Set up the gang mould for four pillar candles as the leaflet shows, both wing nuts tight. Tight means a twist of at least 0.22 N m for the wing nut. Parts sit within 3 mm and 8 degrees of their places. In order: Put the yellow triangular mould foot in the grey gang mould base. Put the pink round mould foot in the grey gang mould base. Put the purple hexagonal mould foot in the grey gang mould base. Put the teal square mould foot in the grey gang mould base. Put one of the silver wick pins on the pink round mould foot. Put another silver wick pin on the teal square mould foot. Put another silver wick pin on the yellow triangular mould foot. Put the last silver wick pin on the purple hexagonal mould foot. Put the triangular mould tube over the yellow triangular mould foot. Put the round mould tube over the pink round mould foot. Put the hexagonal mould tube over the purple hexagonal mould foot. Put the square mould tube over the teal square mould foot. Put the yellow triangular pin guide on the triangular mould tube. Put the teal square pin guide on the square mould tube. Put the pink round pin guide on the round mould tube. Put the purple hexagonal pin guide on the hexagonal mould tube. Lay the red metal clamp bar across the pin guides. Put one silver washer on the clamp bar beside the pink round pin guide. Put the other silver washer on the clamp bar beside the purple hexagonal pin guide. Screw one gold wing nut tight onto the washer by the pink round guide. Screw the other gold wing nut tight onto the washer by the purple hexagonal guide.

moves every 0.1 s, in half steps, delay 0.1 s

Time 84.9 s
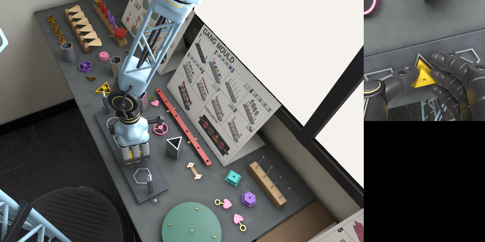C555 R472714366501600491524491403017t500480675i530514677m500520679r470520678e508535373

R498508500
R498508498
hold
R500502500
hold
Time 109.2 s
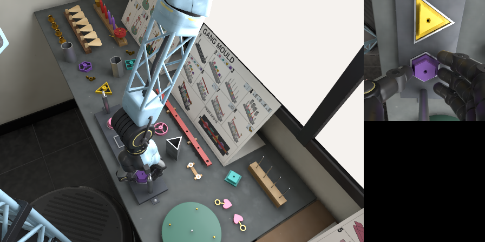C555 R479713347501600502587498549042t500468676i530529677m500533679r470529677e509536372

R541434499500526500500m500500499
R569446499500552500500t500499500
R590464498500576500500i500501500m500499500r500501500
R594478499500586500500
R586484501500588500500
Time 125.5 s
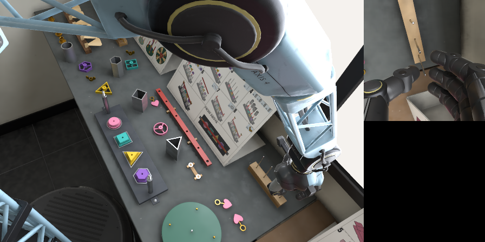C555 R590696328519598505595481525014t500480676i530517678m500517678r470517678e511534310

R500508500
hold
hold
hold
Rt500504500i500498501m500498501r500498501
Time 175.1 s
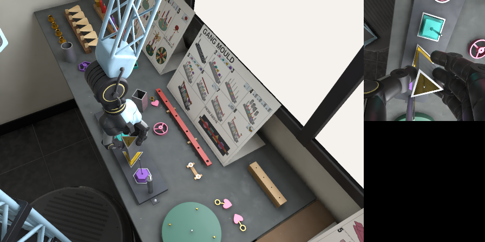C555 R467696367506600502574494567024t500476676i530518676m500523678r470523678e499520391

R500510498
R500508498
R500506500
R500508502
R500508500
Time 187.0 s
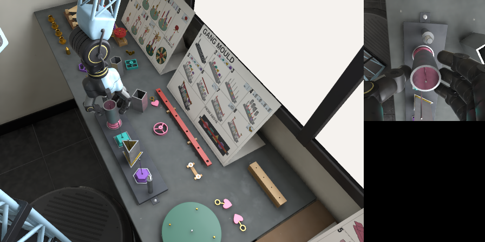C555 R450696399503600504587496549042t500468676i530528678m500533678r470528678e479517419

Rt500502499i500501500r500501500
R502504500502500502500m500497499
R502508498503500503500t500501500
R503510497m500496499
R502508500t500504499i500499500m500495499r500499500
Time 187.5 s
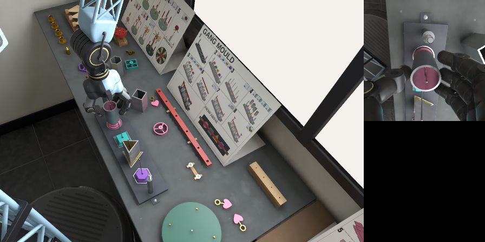C555 R450697399501600505587496549043t500467676i530529678m500533678r470529678e481518417

R498508500t500506499i500498500m500495499r500498500
R498508498t500505499
R500508498t500504499i500499500r500499500
R500508498t500502499i500501500m500496499r500501500
R500508500
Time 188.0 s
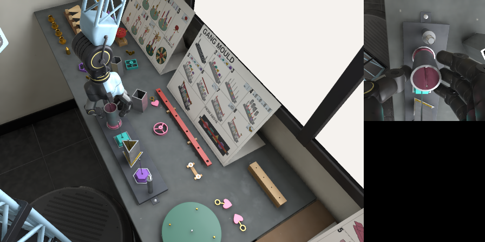C555 R450700399501600505587496549042t500468676i530527677m500533678r470527678e482521417

R500510500t500501499
R500510500t500501500
R500510500t500503499
R500506500t500506499i500499500m500495499r500499500
hold
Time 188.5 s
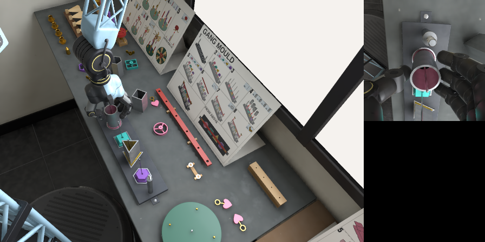C555 R450702399501600505587496549043t500467676i530528678m500533678r470528678e482524417

Rm500494499
R500500500t500504499m500495499
Rt500502499m500496499
Rt500501500m500498500
R500502500t500499500m500501500
Ri500501500r500501500
R500500500t500499500i500502500m500501500r500502500
R500496500t500499500m500501500
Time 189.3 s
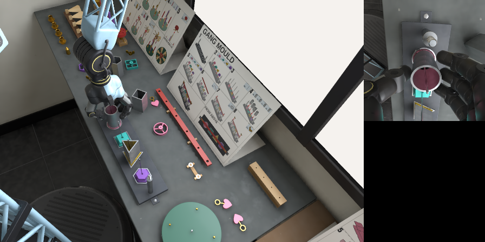C555 R450703399501600505587496549045t500467676i530528678m500535678r470528678e482525417

R500494500t500497500i500503500m500502500r500503500
R500480500t500494500i500508500m500506500r500508500
R498464500t500493500i500509500r500509500
R489444515m500503500
R473434535498502500500
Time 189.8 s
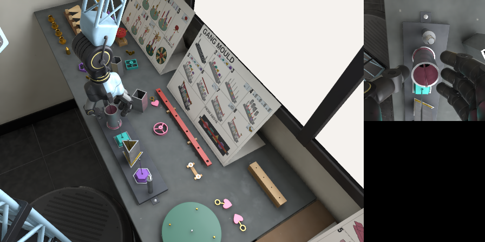C555 R450698399501600505587496549054t500462676i530535678m500539678r470535678e482520417

R456448567498506500500m500499500
R439474596498508500500
R444492617498508498500
R461498626498510498500
R484500629498510498500
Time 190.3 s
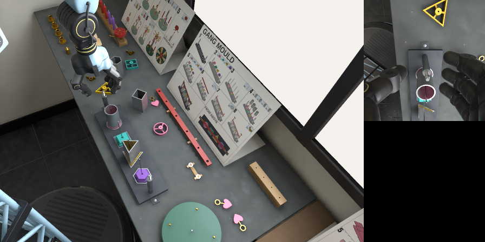C555 R439688418502600504589497545057t500460676i530538678m500539678r470538678e462507430

R506500628498510500500
R523500628498510500500
R533500628500510498500
R532508616500508498500
R528516596500506498500
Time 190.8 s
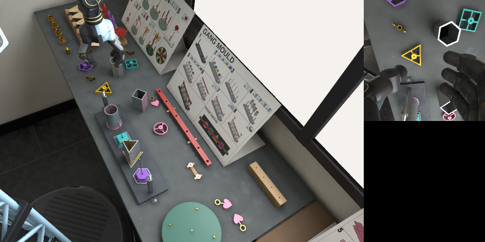C555 R441688452502600501593497536057t500459676i530538678m500539678r470538678e438504444

R520530563
R511538530
R504530507
hold
hold
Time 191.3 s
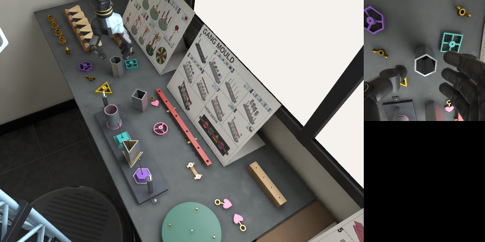C555 R445696467503600500594497533057t500459676i530538678m500539678r470538678e430512450

hold
R503526497
R505548497500502502500
R503550497
R500536500
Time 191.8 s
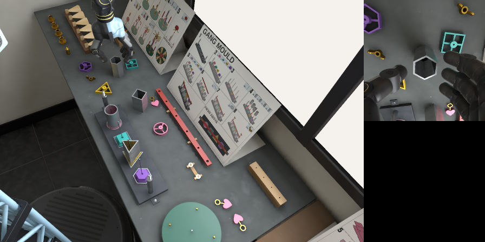C555 R446701466503600501594497533057t500459676i530538678m500539678r470538678e432517451

R498524500
R500516500
R502510500
R502508500
hold
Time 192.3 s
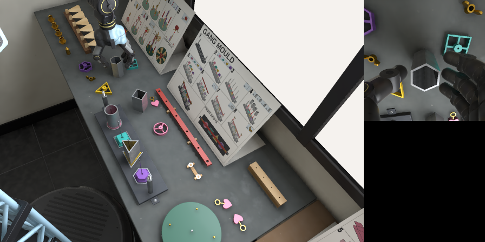C555 R446707466502600501595497532057t500459676i530538678m500539678r470538678e434523451

hold
hold
hold
Rt500503500i500497500m500496500r500497500
Rt500505500i500496500m500495500r500496500
Ri500496500m500495500r500496500
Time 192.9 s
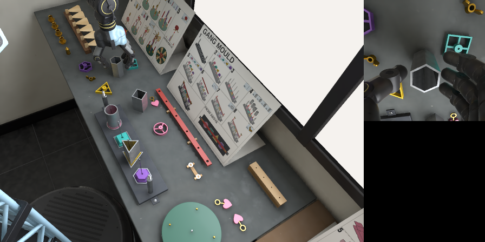C555 R446708466502600501595497532054t500460676i530537678m500537678r470537678e434524451

Rt500505500i500496500m500495500r500496500
Rt500505500i500496500m500495500r500496500
Rt500505500i500496500m500495500r500496500
Rt500501500i500501500m500499500r500500501
Rt500504499i500499500m500497499r500499500
Rt500510497i500497499m500494498r500497499
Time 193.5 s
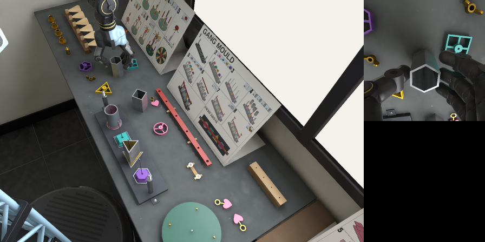C555 R446708466502600501595497532042t500467676i530531678m500532679r470532678e434524451

Rt500514496i500494499m500492498r500494498
R500498500
R500494500t500512497i500495499m500488497r500495499
R500488500t500510498m500486497
R500480498t500507498i500498500m500488498r500498500
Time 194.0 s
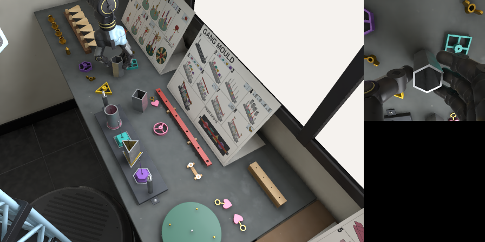C555 R446707466502600501595497532039t500472675i530526676m500534679r470526676e434523451

R500476498t500505499i500500501m500489498r500500501
R500474500t500503499i500502501m500490498r500502501
R500480500t500501500i500503501m500491498r500503501
Rt500501500m500492498
Rt500501500i500503500r500503500
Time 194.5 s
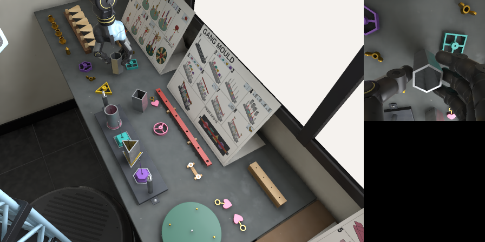C555 R446702466502600501595497532040t500471675i530526677m500534679r470526677e433518450

Rt500501500m500494499
Rt500501500i500502500r500502500
R500486500t500503499i500500501m500492498r500500501
R500464500t500505498i500499500r500499500
R503442487t500506498i500498500r500498500
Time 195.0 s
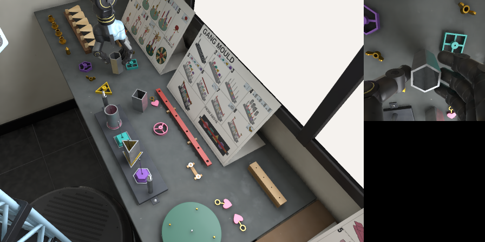C555 R446701466502600501595497532041t500468676i530529678m500532679r470529677e433517450

R509430459
R521432428500498500500t500505499
R529446403500496500500
R532462388498496500500
R531472384498496500500t500504499m500494499
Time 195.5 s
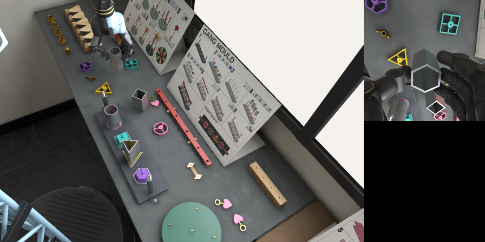C555 R449685453503600502594496534040t500469676i530527678m500532678r470527677e441501441

R533476382500494500500i500501500r500501500
R532480380500494500500
R536482379500494500500t500503499
R533484382498494500500m500493498
R532482380498494500500t500504499
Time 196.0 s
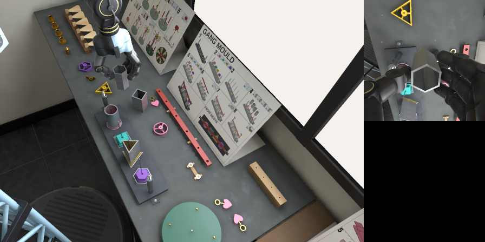C555 R459678419503600502592496539040t500469676i530528678m500532679r470528678e468493418

R532482380500494500500t500505499i500499500r500499500
R534482380500496500500t500506499m500492499
R534482380500496500500t500507499
R533482382498494500500t500506499
R532482380498494500500t500504499m500493498
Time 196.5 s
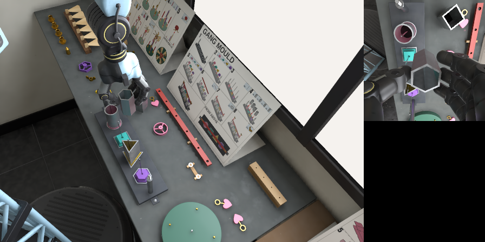C555 R467674390504600503590496543040t500469676i530527678m500532679r470528677e483491398

R532482380500496500500t500503499i500501500m500494498r500501500
R534482380500496500500t500502499
R532488380t500501500m500495499
R533496382498496500500i500501500r500501500
R525524408t500504499m500494499e536526404
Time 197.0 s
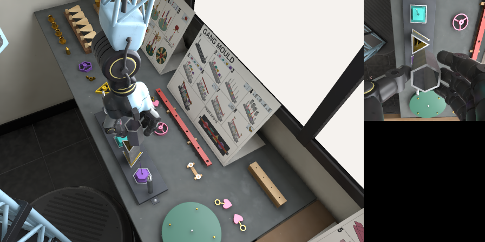C555 R476670359503600503588496547041t500468676i530528678m500532678r470528678e495487368

R514568452e545574455
R503596487e548608502
R500596502t500505499i500499500m500494499r500499500e539608520
R498580502e529590518
R498560500m500493498e520568514
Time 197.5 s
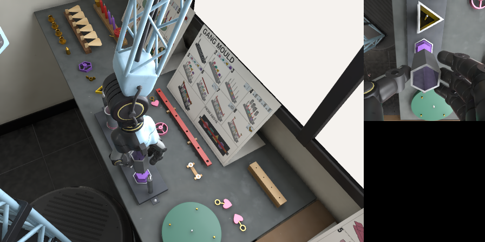C555 R479687347503600502587496549040t500468676i530529678m500532679r470529678e506506356

R498538500t500504499m500494499e510546510
R500518502t500503499i500501500r500501500e504522507
Rt500502499m500495499e500506502
hold
Rm500494498
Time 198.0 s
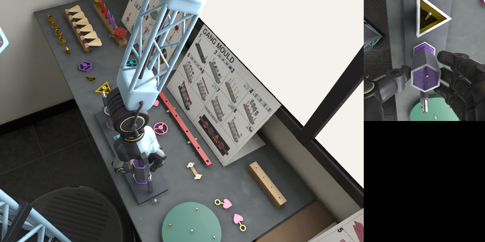C555 R479696347503600502587496549041t500468676i530528678m500532679r470528678e508516358

R498502502502500500500t500505499i500499500m500493498r500499500
R499506504t500507499i500498500r500498500
R501510504502498502500t500508498m500492498
R501510504
R500508502t500505499m500493499
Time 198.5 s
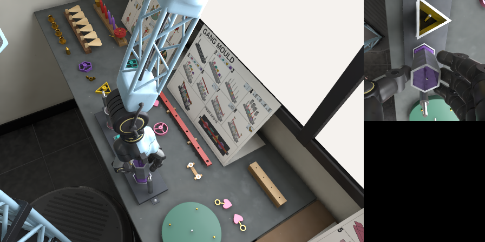C555 R479697347503600504587496549040t500469676i530527678m500532678r470527678e509517357

R498506500t500503499i500501500m500494499r500501500
R500508500t500502500i500502500m500494499
R500508500m500494499r500502500
R500508500t500501500m500495499
R500508500
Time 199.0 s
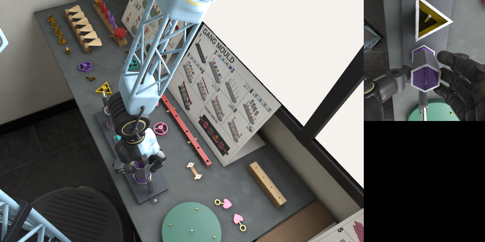C555 R479700348503600504587496549041t500468676i530529678m500532679r470528678e510520357

R500510500t500503499m500495499
R500512498m500494498
R500510498t500504499
Ri500499500r500499500
R498500500t500505499m500493499
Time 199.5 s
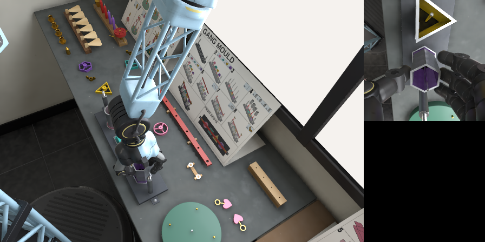C555 R479702348503600504587496549040t500468676i530529678m500531678r470529678e510523357

Rt500506499
Rr500499500
Rt500504499m500494499
Rt500503499m500495499
R500502500t500501500m500498500
Rt500499500m500501500r500501500
Ri500501500r500502500
Rt500499500i500502500m500501500
Rt500498500m500501500r500502500
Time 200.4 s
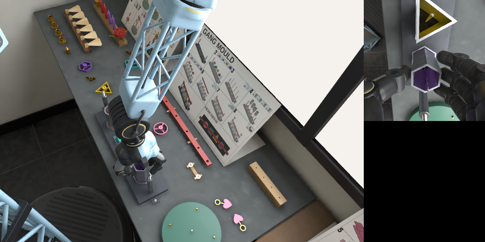C555 R479703348503600504587496549043t500468676i530528678m500534679r470529678e510523357

Rt500496500i500504500m500503500r500504500
Rt500492499i500507500m500506499r500508500
Ri500507500m500504499
Rt500496499m500502499
Rt500499500
hold
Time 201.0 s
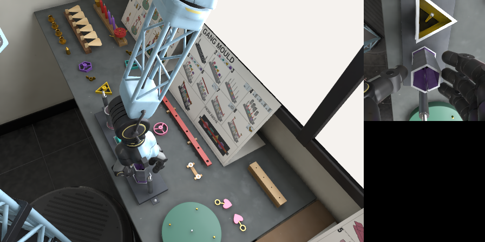C555 R479703348503600504587496549055t500460675i530537678m500538678r470537678e510523357

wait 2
R500498500
R500496500
R500490500
R500476500
R500456502
R498428509
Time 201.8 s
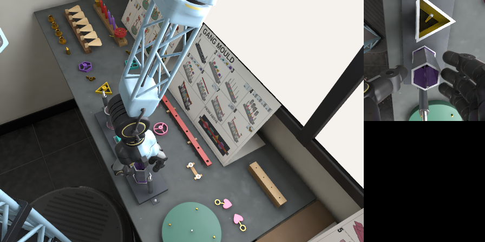C555 R479699348503600504587496549055t500460676i530537678m500538678r470537678e509517357

R496412526500496500500
R495426567500488500500
R491452605498478500500
R489474625498472500500
R488486628498468500500
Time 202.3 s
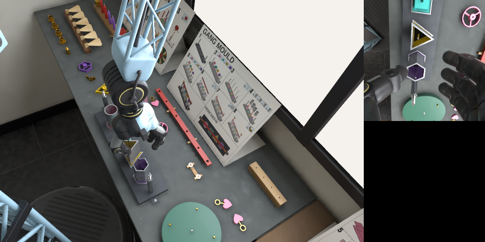C555 R478682360503600504582495556055t500460676i530537678m500538678r470537678e501501369

R488494628498464500500
R488498630500460500500
R487500632500462500500
R488500630500464498500
R488508628500466498500
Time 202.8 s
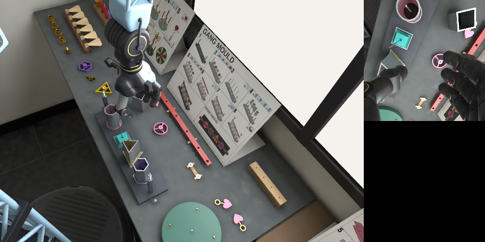C555 R475681394501600503560496580055t500460676i530537678m500538678r470537678e485496400

R488520622500470498500
R491542596500480500500m500499500
R494558563500488500500
R498560529500494500500
R500550508
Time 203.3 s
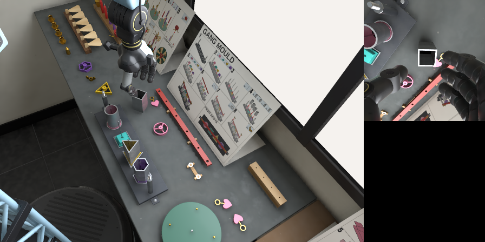C555 R472689421501600503540497592054t500461676i530537678m500538678r470537678e472504420

R500530500
hold
hold
hold
R502524498
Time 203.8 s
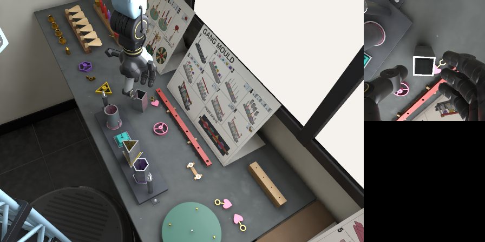C555 R472696422501600503539497592054t500460676i530537678m500537678r470537678e472511423

R503546497502502500500
R502548498
R502534500
R500522498
R500516498
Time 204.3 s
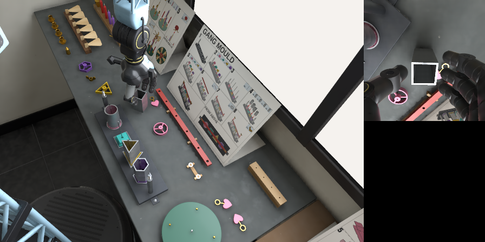C555 R473705422501600503540496592054t500460676i530537678m500537678r470537678e475520424

R500512500
R500508500
hold
R500500500
hold
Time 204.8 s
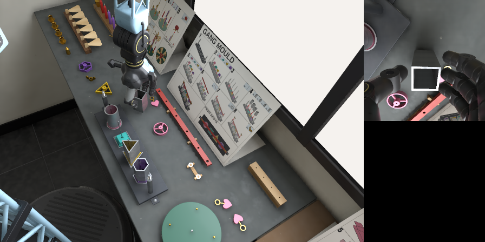C555 R473707422501600504540496592054t500460676i530537678m500537678r470537678e475522424

hold
Rt500503500i500497500m500497500r500497500
Rt500504500i500496500m500495500r500494500
Rt500504500i500496500r500496500
Rt500504500i500496500m500495500r500496500
Rt500504500i500496500m500495500r500496500
Rt500504500i500496500
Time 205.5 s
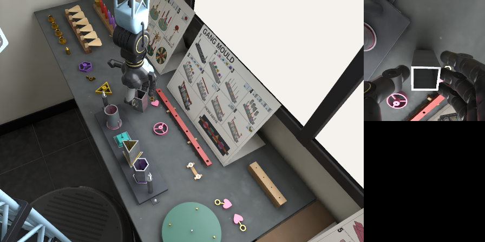C555 R473707422501600504540496592045t500464676i530533678m500532678r470533678e475522424

Rt500501500i500501500m500501500r500501500
Rt500503499i500499500m500499499r500501500
Rt500508498i500497500m500496499r500497500
R500500502t500513496i500494498m500493498r500493498
R500498502i500495499r500494499
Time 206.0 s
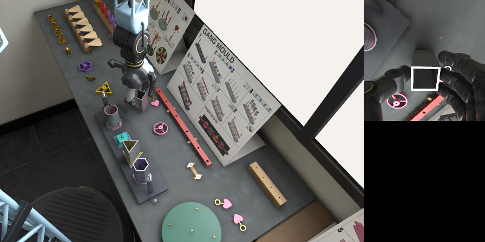C555 R473707422501600504540496592039t500469675i530529678m500531678r470529678e475522424

R498494500t500512497i500495499m500490498r500495499
R498488500m500487498
R500480500i500495499m500486497r500497499
R500476500m500485497r500498500
R500476498t500508498i500498500m500489498r500499500
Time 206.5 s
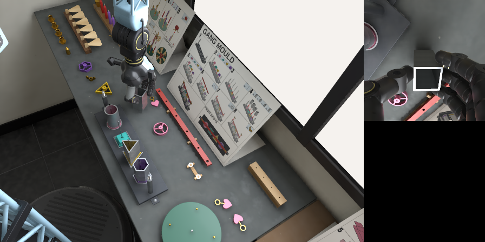C555 R473704422501600504540496592037t500472674i530524677m500532678r470523676e475520424

R500482500t500506499i500500501m500490498r500501501
R500490500t500505499i500502501m500491498r500502501
Rt500503500m500492498r500503501
Rt500501500i500503501
Rm500493499r500503501
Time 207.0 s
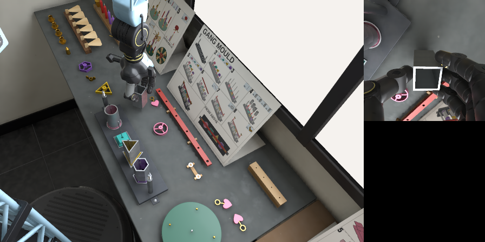C555 R473701422501600504540496592038t500471675i530525677m500532679r470525677e474516423

R500486500t500499500i500504501m500494499
R500464500r500502500
R495442487500508500500
R488424464500522500500t500502500i500499500m500495499
R480420437502542498500t500505499i500498499m500494498r500499500
